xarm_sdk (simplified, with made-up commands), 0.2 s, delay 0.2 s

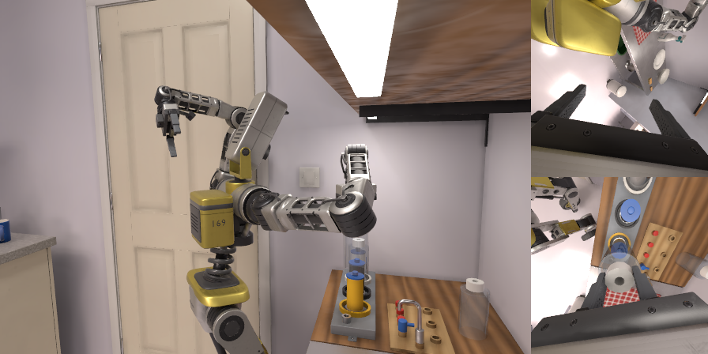R 294 -308 307, 1 0 -100, 97 -23 1, 43. L -170 34 558, 2 -64 -76, -1 -77 64, 110. Base. Camera -388 -1147 586, 41 90 -12, 91 -42 -2
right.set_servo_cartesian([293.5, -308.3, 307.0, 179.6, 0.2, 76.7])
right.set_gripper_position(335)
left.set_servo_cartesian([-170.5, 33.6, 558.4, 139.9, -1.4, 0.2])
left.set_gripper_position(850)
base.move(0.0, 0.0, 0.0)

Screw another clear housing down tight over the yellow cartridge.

right.set_servo_cartesian([293.4, -307.6, 259.2, 179.6, 0.2, 76.7])
right.set_gripper_position(273)
left.set_servo_cartesian([-170.8, 33.3, 558.3, 139.9, -1.4, 0.2])
base.move(0.1, 0.1, 0.0)
